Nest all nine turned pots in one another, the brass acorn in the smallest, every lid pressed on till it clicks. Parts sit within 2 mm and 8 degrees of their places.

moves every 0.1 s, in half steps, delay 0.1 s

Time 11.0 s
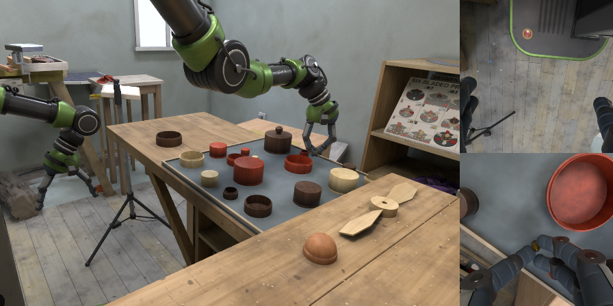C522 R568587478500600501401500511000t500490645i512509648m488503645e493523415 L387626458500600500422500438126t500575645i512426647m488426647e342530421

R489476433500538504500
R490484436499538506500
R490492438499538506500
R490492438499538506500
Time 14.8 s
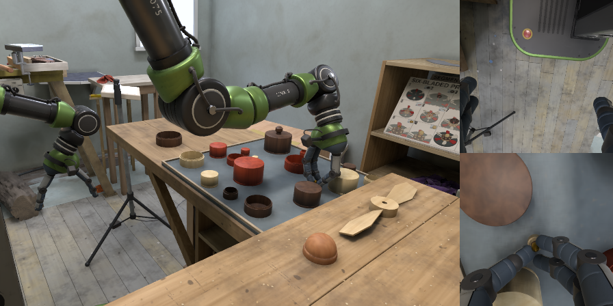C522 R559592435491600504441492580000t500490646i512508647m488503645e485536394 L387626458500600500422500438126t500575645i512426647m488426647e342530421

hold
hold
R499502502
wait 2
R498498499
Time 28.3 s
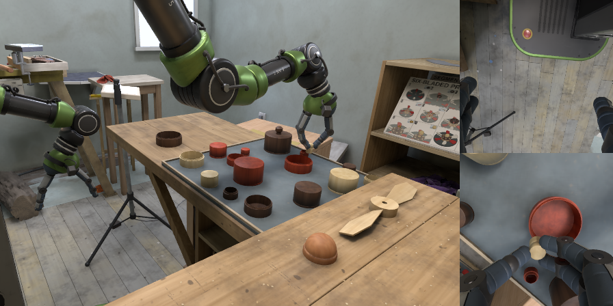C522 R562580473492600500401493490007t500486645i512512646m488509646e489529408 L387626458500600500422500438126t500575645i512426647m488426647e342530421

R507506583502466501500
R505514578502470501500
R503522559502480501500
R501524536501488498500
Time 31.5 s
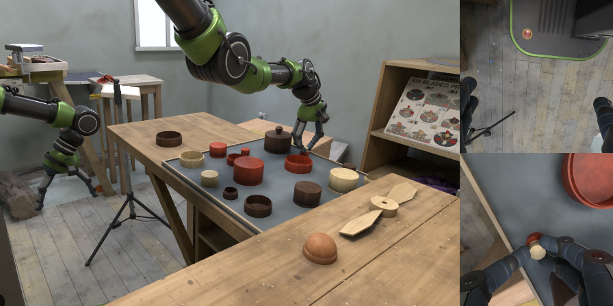C522 R563590492496600501407497463008t500486645i512512646m488509646e494519420 L387626458500600500422500438126t500575645i512426647m488426647e342530421

R499500497500498500500t500497500i500503500m500503500
Rt500497499i500504499m500504500
Rt500491500i500509500m500513501
Rt500490500i500511500m500515500
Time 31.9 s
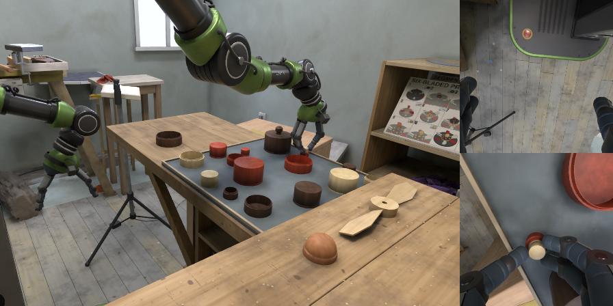C522 R563591492496600501407497462015t500482645i512516646m488512646e494519419 L387626458500600500422500438126t500575645i512426647m488426647e342530421

Rt500493501m500512501
R498486499
R498468499500502500500t500499500
R492444498
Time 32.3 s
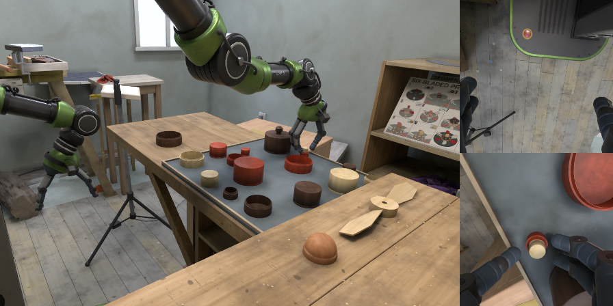C522 R563590492496600501407497462035t500474645i512525646m488525647e494519419 L387626458500600500422500438126t500575645i512426647m488426647e342530421

R483424499
R453430496
R415452493499500497500
R385476490
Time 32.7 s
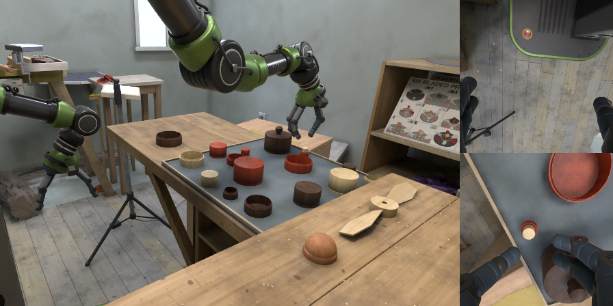C522 R559578492496600501407497463035t500473645i512526646m488525647e492522417 L387626458500600500422500438126t500575645i512426647m488426647e342530421

R370492490497500496500
R367498491
R367502491499500497500
R376506490
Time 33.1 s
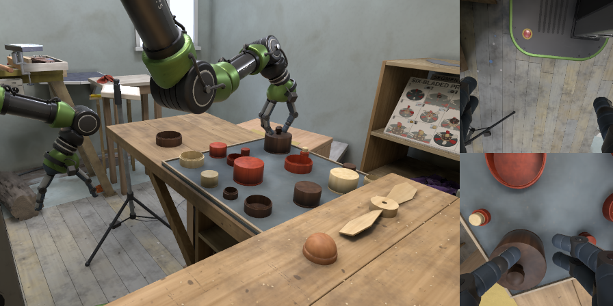C522 R536576490499600500407499463035t500473645i512526646m488525647e478532411 L387626458500600500422500438126t500575645i512426647m488426647e342530421

R390514490498502499500
R417522494
R447526495
R473522496
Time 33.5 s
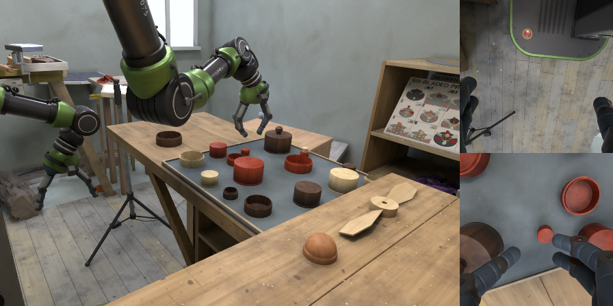C522 R518579489500600500407500464035t500473645i512526646m488525647e468537405 L387626458500600500422500438126t500575645i512426647m488426647e342530421

R490512498
hold
R498500499
R498500499
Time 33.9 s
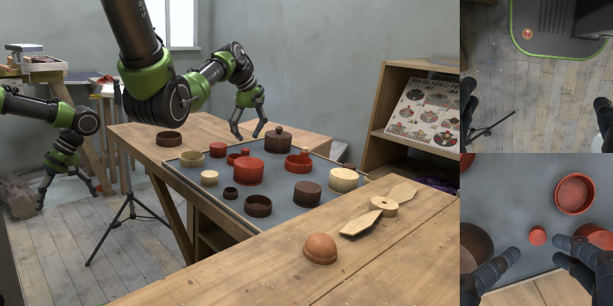C522 R516581489500600500407499464035t500473645i512526646m488525647e467538404 L387626458500600500422500438126t500575645i512426647m488426647e342530421

hold
R499506497
R499518497
R499534497501500498500
R498548499
R498550499
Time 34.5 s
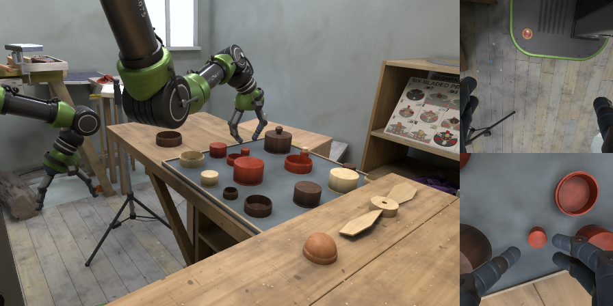C522 R516584489500600500407500464035t500473645i512526646m488525647e467538404 L387626458500600500422500438126t500575645i512426647m488426647e342530421

R499542497
R499526497
hold
hold
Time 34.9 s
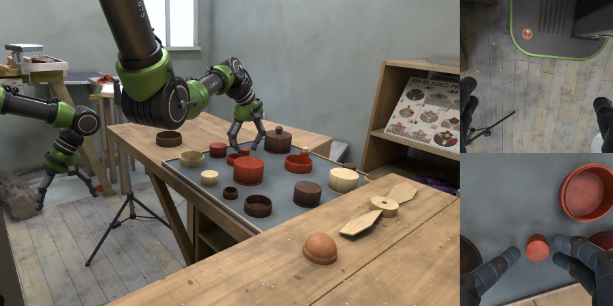C522 R516592489500600500407500464035t500473645i512526646m488525647e466538403 L387626458500600500422500438126t500575645i512426647m488426647e342530421

hold
R500500500t500504501i500496501m500495500
R500502500
Rt500504500i500495500m500495500
Rt500506500i500494500m500495500
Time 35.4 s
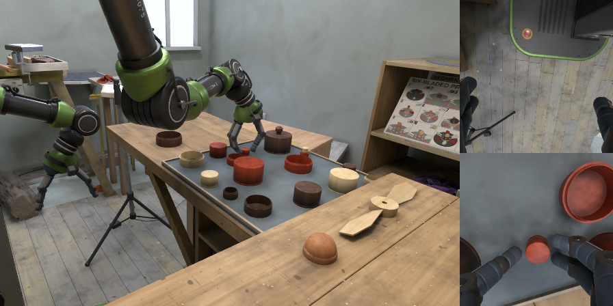C522 R516593489500600500407500464031t500476646i512524647m488523647e466538403 L387626458500600500422500438126t500575645i512426647m488426647e342530421

Rt500506500i500494500m500495500
Ri500495500m500495500
Rt500501500i500499500m500494500
R499496497t500505498i500496499m500496499
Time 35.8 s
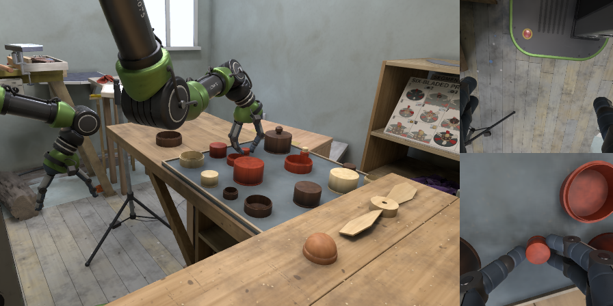C522 R516593489500600500407500464021t500480646i512519647m488518647e467538403 L387626458500600500422500438126t500575645i512426647m488426647e342530421

R499480497t500513494i500490496m500491496
R504460497t500519491i500485494m500487494
R516434499t500515494i500488495m500489495
R536420499
